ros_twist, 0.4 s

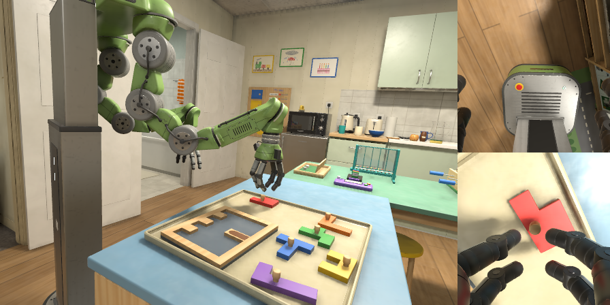R 373 -465 80, 0 0 -100, 97 -22 0, 23, tips 18 -19 146, 18 19 146, -18 19 146, -18 -19 146. L 385 51 47, 0 0 -100, 0 -100 0, 126, tips 18 74 147, 18 -74 147, -18 -74 147, -18 74 147. Base. Camera -288 -1004 331, 65 74 -17, 75 -65 7

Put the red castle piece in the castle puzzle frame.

right_twist: {linear: {x: 0.001, y: -0.009, z: -0.033}, angular: {x: 0.00, y: 0.00, z: 0.00}}
right_gripper: {position: 0.023}
right_thumb: {thumb_x: 0.000, thumb_y: 0.000, thumb_z: 0.000}
right_index: {index_x: 0.000, index_y: 0.000, index_z: 0.000}
right_middle: {middle_x: 0.000, middle_y: 0.000, middle_z: 0.000}
right_ring: {ring_x: 0.000, ring_y: 0.000, ring_z: 0.000}
left_twist: {linear: {x: 0.000, y: 0.000, z: 0.000}, angular: {x: 0.00, y: 0.00, z: 0.00}}
left_gripper: {position: 0.126}
left_thumb: {thumb_x: 0.000, thumb_y: 0.000, thumb_z: 0.000}
left_index: {index_x: 0.000, index_y: 0.000, index_z: 0.000}
left_middle: {middle_x: 0.000, middle_y: 0.000, middle_z: 0.000}
left_ring: {ring_x: 0.000, ring_y: 0.000, ring_z: 0.000}
cmd_vel: {linear: {x: 0.000, y: 0.000}, angular: {z: 0.000}}
